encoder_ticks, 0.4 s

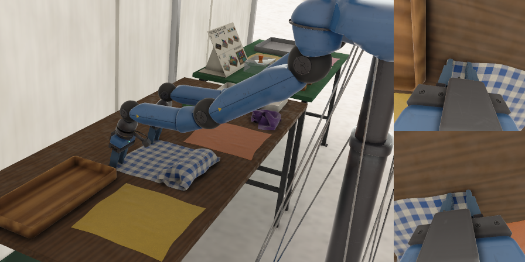R joints -7 39 50 -3 -74 12, 707 -151 818, 26 -2 -97, -9 -100 0, 33. L joints -10 46 37 -1 -68 6, 726 106 817, 26 -3 -97, -8 -100 0, 32. Torso joints 670. Base. Camera -81 1452 1632, 32 -86 -40, -92 -38 7
1968,2491,2621,2012,1200,2190,33,1934,2572,2469,2034,1274,2113,32,670,0,0,2048

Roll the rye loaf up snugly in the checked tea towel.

1969,2498,2596,2012,1218,2190,30,1934,2589,2426,2033,1298,2114,32,670,0,0,2048
